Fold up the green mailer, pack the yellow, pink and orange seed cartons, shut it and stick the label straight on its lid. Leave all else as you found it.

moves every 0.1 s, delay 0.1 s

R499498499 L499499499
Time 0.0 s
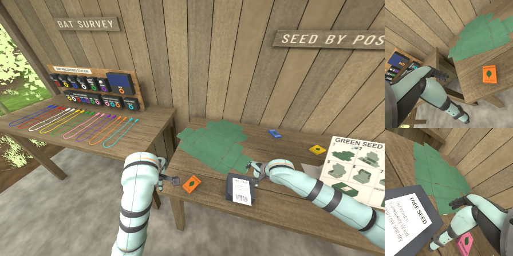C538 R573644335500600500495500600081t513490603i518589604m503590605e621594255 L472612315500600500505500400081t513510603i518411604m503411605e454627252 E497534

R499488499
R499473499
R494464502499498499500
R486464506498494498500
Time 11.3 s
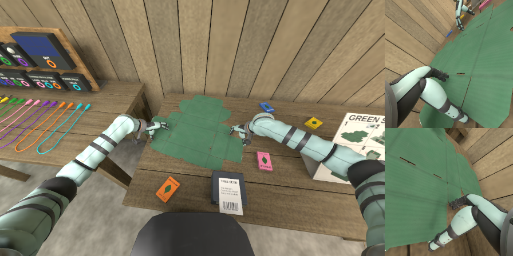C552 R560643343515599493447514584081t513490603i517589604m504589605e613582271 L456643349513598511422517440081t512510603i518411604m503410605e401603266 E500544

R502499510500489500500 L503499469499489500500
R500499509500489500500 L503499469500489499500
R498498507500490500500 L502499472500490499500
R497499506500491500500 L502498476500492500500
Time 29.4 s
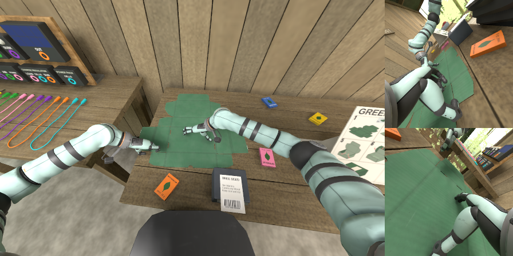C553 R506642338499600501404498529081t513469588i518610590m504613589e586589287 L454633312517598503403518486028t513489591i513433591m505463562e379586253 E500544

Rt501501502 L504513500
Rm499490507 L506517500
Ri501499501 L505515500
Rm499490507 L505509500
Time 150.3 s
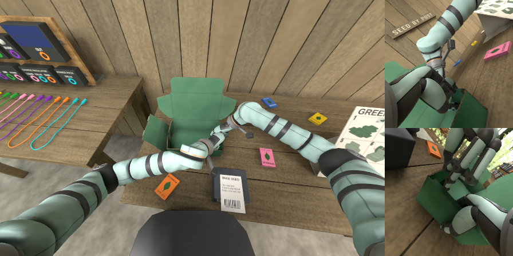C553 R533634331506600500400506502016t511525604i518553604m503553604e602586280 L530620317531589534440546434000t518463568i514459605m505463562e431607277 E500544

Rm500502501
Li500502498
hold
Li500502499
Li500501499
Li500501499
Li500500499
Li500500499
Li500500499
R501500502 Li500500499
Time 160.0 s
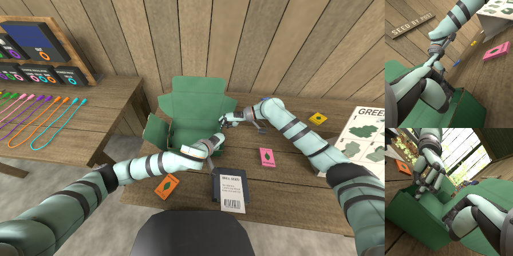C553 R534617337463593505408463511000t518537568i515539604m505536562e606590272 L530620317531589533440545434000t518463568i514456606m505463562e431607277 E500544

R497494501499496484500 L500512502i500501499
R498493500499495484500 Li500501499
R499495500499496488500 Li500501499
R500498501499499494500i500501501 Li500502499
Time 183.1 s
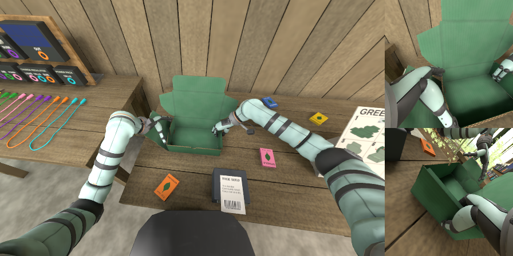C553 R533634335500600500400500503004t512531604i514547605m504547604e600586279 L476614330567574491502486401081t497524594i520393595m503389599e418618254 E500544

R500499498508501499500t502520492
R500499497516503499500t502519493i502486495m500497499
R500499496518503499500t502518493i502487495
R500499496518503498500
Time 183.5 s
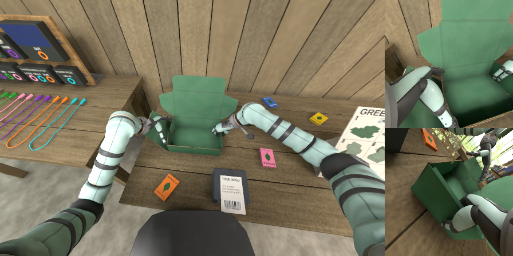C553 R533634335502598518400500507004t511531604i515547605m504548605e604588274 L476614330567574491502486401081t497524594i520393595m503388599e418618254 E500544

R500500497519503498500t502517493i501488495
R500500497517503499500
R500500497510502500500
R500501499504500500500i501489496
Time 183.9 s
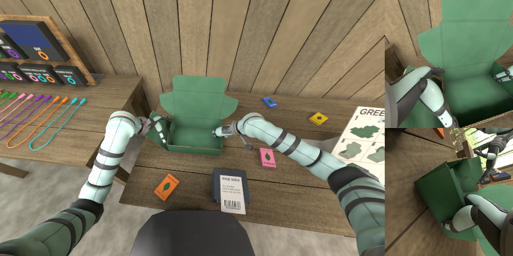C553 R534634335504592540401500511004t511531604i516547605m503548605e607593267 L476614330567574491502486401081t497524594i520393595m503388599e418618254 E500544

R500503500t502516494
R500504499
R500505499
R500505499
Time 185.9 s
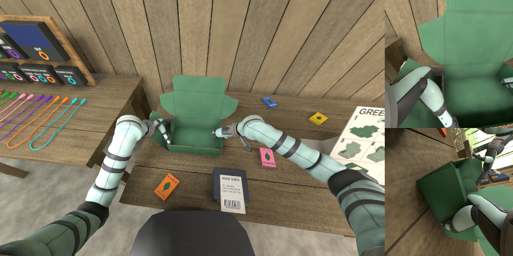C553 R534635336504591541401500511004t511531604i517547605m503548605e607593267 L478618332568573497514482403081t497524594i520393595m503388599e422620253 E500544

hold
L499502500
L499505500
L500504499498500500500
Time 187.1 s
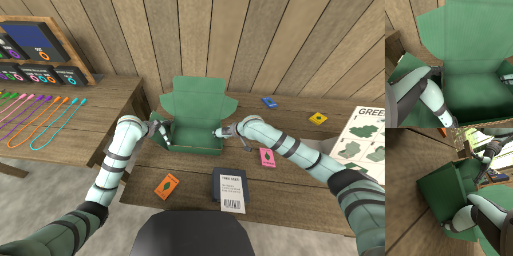C553 R534635336504591541401500511004t511531604i517547605m503548605e607593268 L478621331569572492514476404081t497524594i524389591m504387598e422620253 E500544

Li485496494m501503501
Li486500497m501504502
Lm500501501
Rt506516494i500491497m500497499 L500496499i496500499
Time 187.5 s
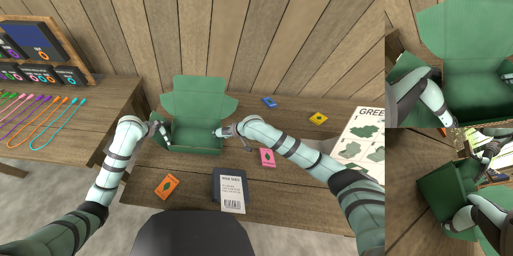C553 R534635336504591541401500511004t512531604i517547605m503548605e607593267 L478622330569572491514474404081t497524594i511386588m502390599e422620252 E500544

R500505499t506514495i500492497m500498499 L500487499m503499500
R501506500t506512496i500493498 L500477499m503498499
R501506500m500499499 L501473499
R501506500t505511497i500494498 L503473499501500501500e501493515
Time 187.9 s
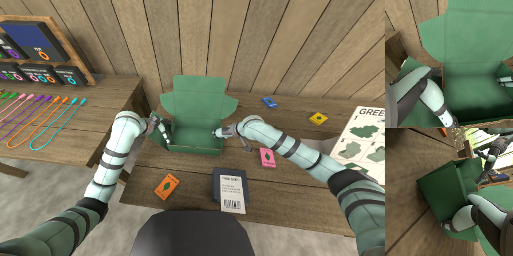C553 R534636336504591541401500511005t513531604i517548606m503548604e607593267 L478614330569572491514474404081t497524594i511386588m502389599e421618257 E500544

Rt505510497m500499500 L507477497505504504500m502499499e503495512
L510482495511509508500
L513486494516513511500m502499500
Rt504509497i500494498 L514489493519515513500
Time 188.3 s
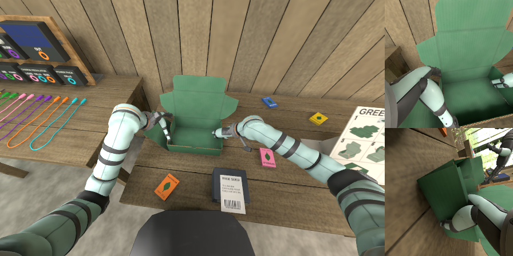C553 R534636336504591541401500511005t514530604i518548606m503549605e607593267 L482606328559580495504491401081t497524594i511386588m501389599e422616261 E500544

Rt503509497 L515491492521516513500
L517492492521516513500
Ri500495498 L518493491521516514500
L517493491521516514500
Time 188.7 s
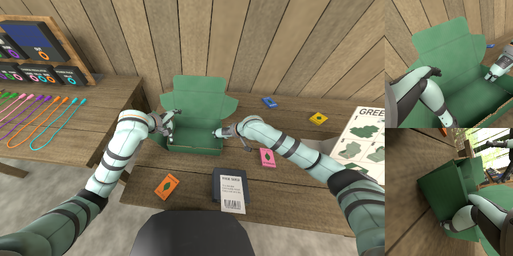C553 R534636336504591541401500511005t513530604i518548606m503549605e607593267 L488603326544590508482518403081t497524594i511386588m501388599e421615262 E500544

L517494491521516514500
L518496491520516513500
L522498490517516511500
L528501489513516508500
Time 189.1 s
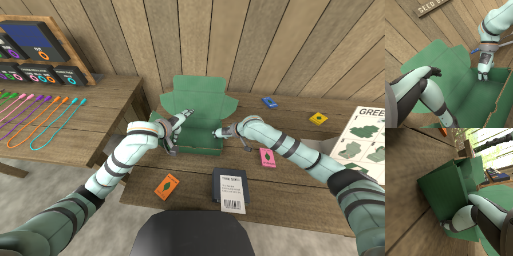C553 R534636336504591541401500511005t513531604i518548605m503549605e607593267 L497602322528591530450541423081t497524594i511386588m501388599e419613264 E500544

L536506488507516504500
L539510487502515501500
L525507492500509499500
L509502497
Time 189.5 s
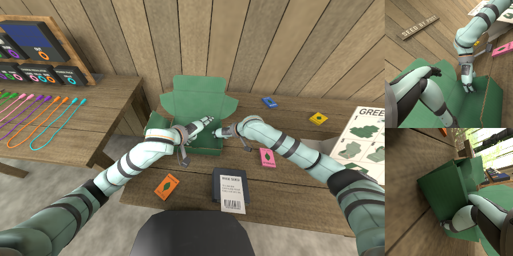C553 R534636336504591541401500511005t514531604i518548605m503549605e607593267 L511605317530590531435543438081t497524594i511386588m501388599e423613266 E500544

hold
hold
L499499500
Lt517491507i499499498m502499499
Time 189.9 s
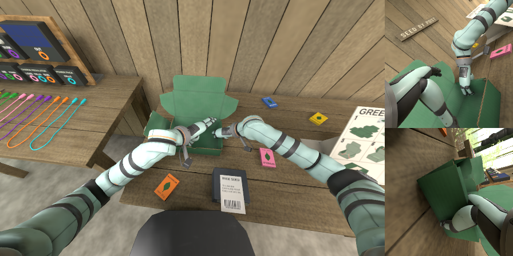C553 R534636336504591541401500511005t514531604i518548605m503549605e607593267 L511605317531590531435544438081t497524594i511386588m501388599e423613266 E500544

Lt545470510i503496497m502497498
Lt563444499i505495495m502490493
Lt554423478i507493493m502488492
Lt517417461i508496495m502490493
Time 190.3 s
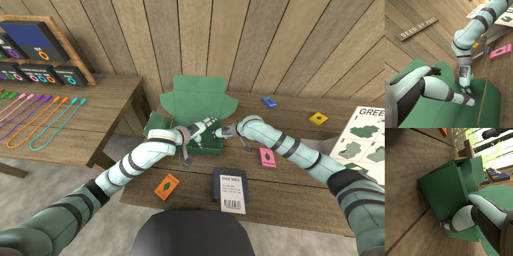C553 R534636336504591541401500511005t514531604i518548605m503549605e607593267 L511605317531590530435544438081t549490602i515384586m502382595e423613266 E500544

Lt490437466i507497496m501493493
Li504498497m500495495
Lt489490495i499505505m500503502
Rt502509497 Lt492507506i493529519m499532517
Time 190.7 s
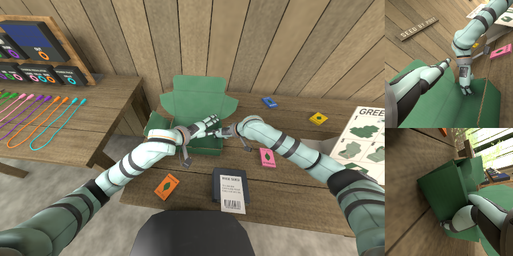C553 R534636336504591541401500511005t514531604i518548605m503549605e607593267 L511605317531590530435544438027t553417565i522382585m504372587e423613266 E500544

Lt489522510i492557523m500575508
Lt480533507i495564514m501582477
Lt472536497i499550502m502559462
Lt479527494
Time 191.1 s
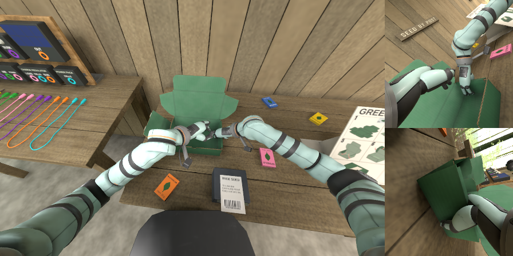C553 R534636336504591541401500511005t513531604i518548605m503549605e607593267 L511605317531590530435544438000t536439575i514440608m504453588e423613266 E500544

Lt486517494
Lt494508497i500504499m500502494
L502500499t498502498m500500495
L512505499t498502499i500502499
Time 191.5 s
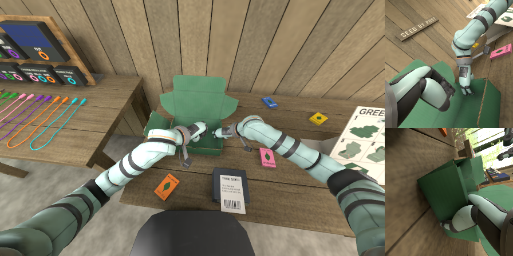C553 R534636336504591541401500511005t513531604i518548605m503549605e607593267 L511605317531590530435544438000t519461568i514458605m505464565e423613266 E500544

L522510498
L526512497t499501500i500501500
L526513497i500502500
L524513497
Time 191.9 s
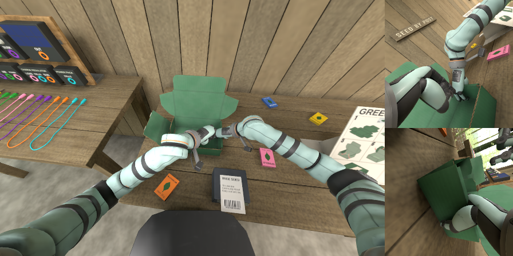C553 R534636336504591541401500511005t513531604i518548605m503549605e607593267 L522611316531590530435543438000t518463567i514459605m505463562e432615265 E500544

L520513497i500501500e510498504
L515513498i500499500e502495508
L510512499e501497505
L505508499
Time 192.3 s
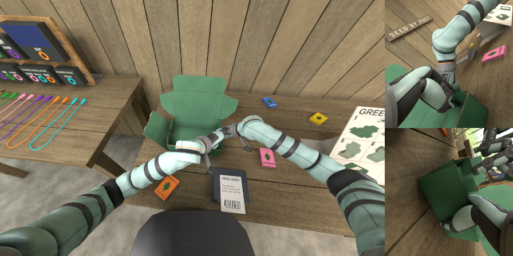C553 R534636336504591541401500511005t513531604i518548605m503549605e607593267 L529617316531590531435543438000t518463568i515461604m505463562e435615267 E500544

L502504499
L500503500i500499500
L499502500
L499502500i500499500
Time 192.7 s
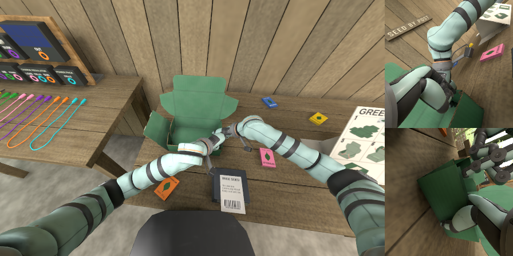C553 R534636336504591541401500511005t513531604i518548605m503549605e607593267 L530619315531590530435544438000t518463568i515462604m505463562e435615266 E500544

L500503500
R500503499504500499500 L500504500
R500501498507500499500 L501505501
R500500498509500499500 L501506501
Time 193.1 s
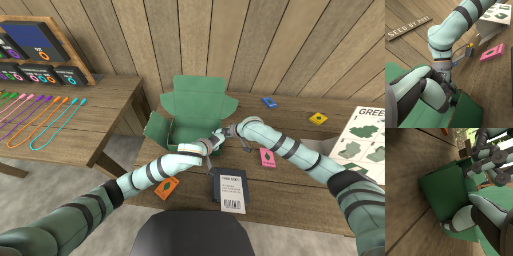C553 R534636336505590544401500511006t513531604i518548605m503549605e607594267 L530619316532590531435544438000t518463568i515462604m505463562e435615266 E500544

R500499498509499499500t501509498m500497499 L500508501
R500499498506499500500
Li499499500
Li499499500
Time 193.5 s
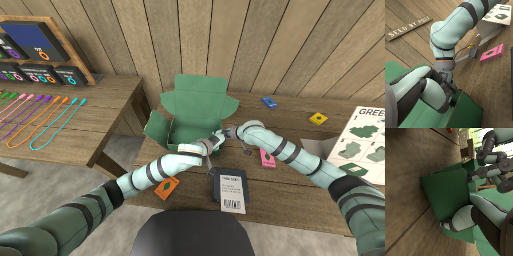C553 R534635336506586552401500511006t514530605i518548606m503548605e608596264 L530620315532590531435545438000t518463568i515461604m505463562e435615266 E500544

hold
hold
R500502499503500500500 L500508502i499498500
R500503499504500500500t499509497i499495499 L500509502
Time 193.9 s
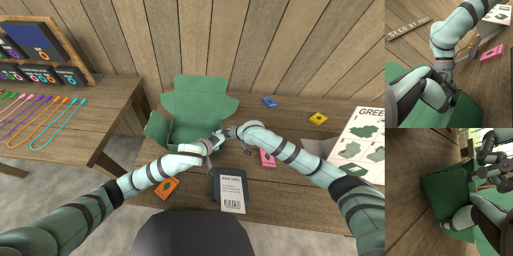C553 R534635336506585552401500511006t514530605i518548605m503548605e608596264 L530620316532590531435545438000t518463568i515462604m505463562e435615266 E500544

R501504500504499500500 L500510502
R500505500504499500500 L500510502
R500506500504499499500 L500511503i499498500
R501506501504499499500 L500511503i499498500
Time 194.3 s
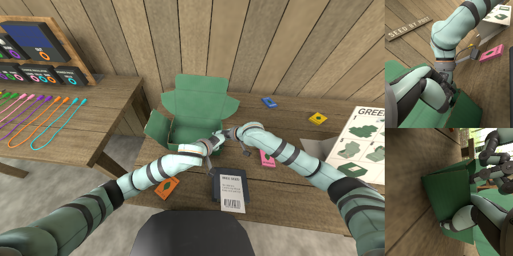C553 R534636337506584554401500511006t514529605i518547606m503548605e608597264 L530620316533589531436545438000t518463568i515461604m505463562e435616267 E500544

R501506501504500500500
Li499498500
Rt500509497i499493497m500499499 Li499498500
Li499497500
Li499497500
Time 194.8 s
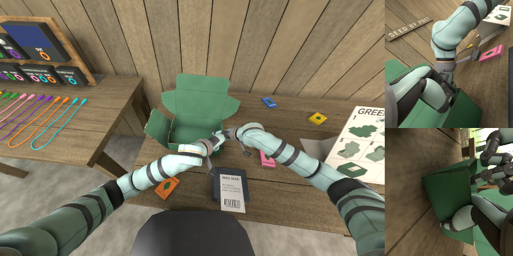C553 R534636337506583555401500512006t514529605i518547606m503548605e608598263 L531620316533589531436545438000t518463568i514460605m505463562e435616267 E500544

Li499497500
Rt500507498i500496499 Li499497500
Rt500502500i500499500m500499500 Li499497500
Rt500499500i500501500m500501500 Li499497500
Rt500499500i500501500m500502500 Li499497500
Rt500498500i500502500m500503500 Li499496500
Rt500498500i500503500m500503500 Li499496500
Rt500495499i500507499m500506500 Li499496500
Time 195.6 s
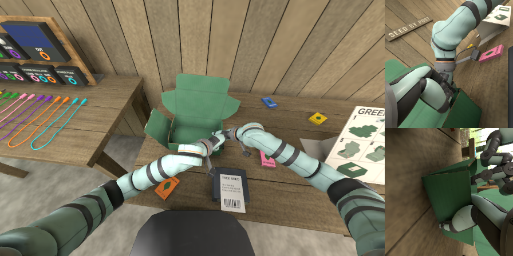C553 R534636337506583555401500511011t514526605i518549606m503550605e608598263 L531620316533589531436545438000t518463568i514459605m505463562e435616267 E500544

Rt500494499i500508499m500507500 Li499495500
Ri500507500
Rt499497500m500503501 Li499495501
Li499494501
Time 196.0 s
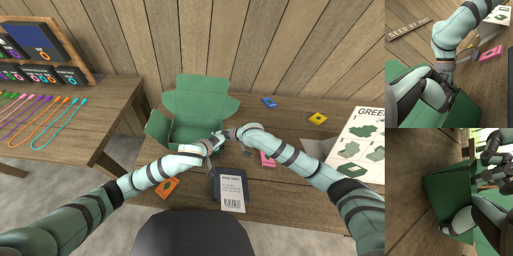C553 R534636337506583555401500511023t513521604i518557605m503557605e608598263 L531620316533589531436545438000t518463568i514459605m505463562e435616267 E500544

Li499494501
Li499494501
Li499494501
hold
Li498493501
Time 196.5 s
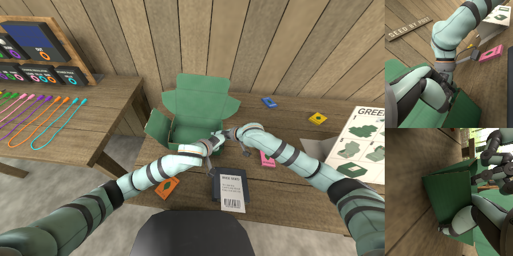C553 R534636337506583556401500511024t513520605i518558605m503557605e608598263 L531620316533589531436545438000t518463568i514458605m505463562e435616267 E500544

R501504501 L500509504i498493501
R501502501501499500500 L499507504i498493501
R501501500500499500500 L499505504i498493501
R501499500 L500503504i498493501
R501497500500500500500 L500501502i498494501
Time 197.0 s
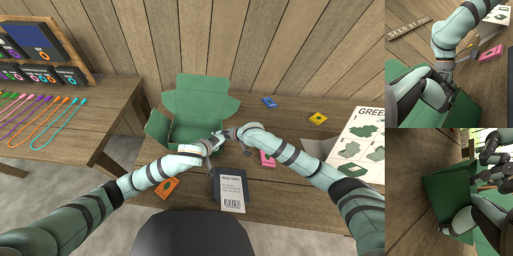C553 R534635336506584555401500511024t513520605i518558605m503557605e608597263 L530620315532590530435545438000t518463568i514457605m505463562e435616266 E500544

R501496499499500500500 L499498501
R500494500493500501500 L497491500i499495500
R499491500486500502500 L494482499500499500500i499498500
R499490500483500502500 L482475498500495500500i500503499
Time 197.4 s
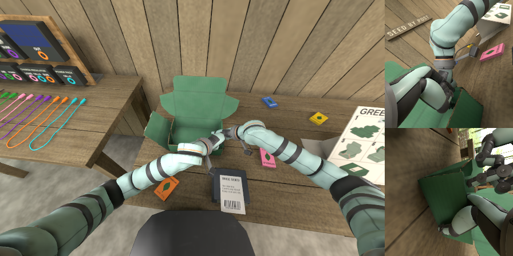C553 R534634336505586550401500511024t513520605i518558605m503557605e608595264 L529618315531590530435544438000t518463568i514455606m505463562e435615266 E500544

R500491501483500501500 L470470498500491500500i501504499
R499492501483500501500 L463470498500488500500
R499492501484500502500 L461471499500487501500e494502495
R499494501490500501500 L459474502498490503500
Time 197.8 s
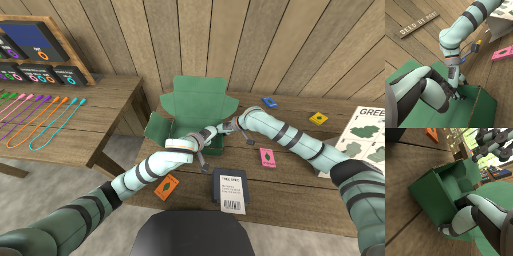C553 R534631335503597526401500511024t513520605i518558605m503557605e607587272 L518606315528590534443544430000t518463568i515460605m505463562e433616264 E500544

L457478505496494504500
L455485509492502508500
L453490513489510511500
L453492515487513512500
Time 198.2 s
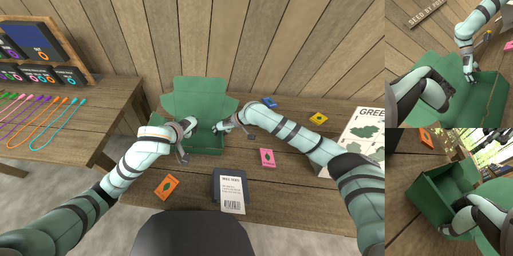C553 R534630336502598517401500511024t513520605i518558605m503557605e606585275 L497597318518595526443532424000t518463568i515460605m505463562e423611269 E500544

L453493515486513512500
L454494514486513512500
L458494513488512511500
L475495507492508506500
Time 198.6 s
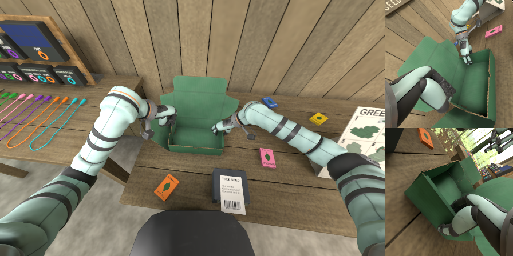C553 R534630336502598517401500511024t513520605i518558605m503557605e606585275 L478595324505600507427508432000t518463568i515460605m505463562e411600275 E500544

L492497501497503502500
hold
hold
hold
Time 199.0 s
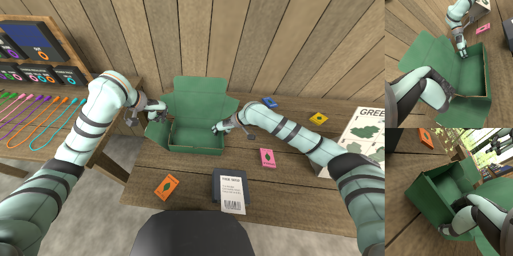C553 R534630335502598517401501511024t513520605i518558605m503557605e606585275 L471594326499600500422499438000t518463568i515460605m505463562e406594278 E500544

R500499499
R500499498
R499498498 L500499498
hold
L500499498
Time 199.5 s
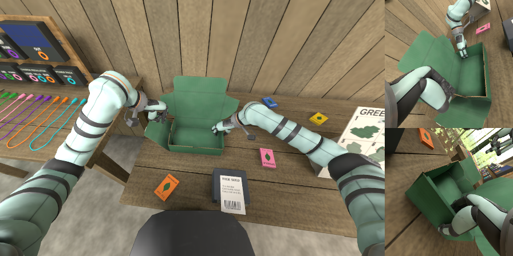C553 R534630335502598517401501511024t513520605i518558605m503557605e606585274 L471594325499600500422499437000t518463568i515460605m505463562e406594278 E500544

hold
L500499499
R500491498498500501500
R501476496493499501500
R501466496489499501500
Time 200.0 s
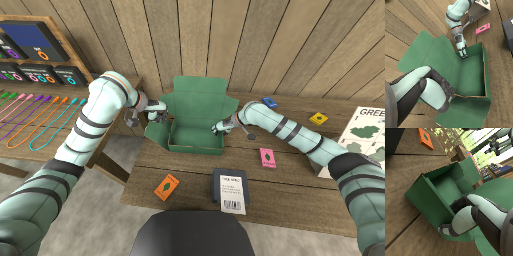C553 R534628335502599516401500511024t513520605i518558605m503557605e606584275 L472594325499600500422499437000t518463568i515460605m505463562e406594277 E500544

R500464496489500501500
R500472497492500501500
R500486498496499501500
hold
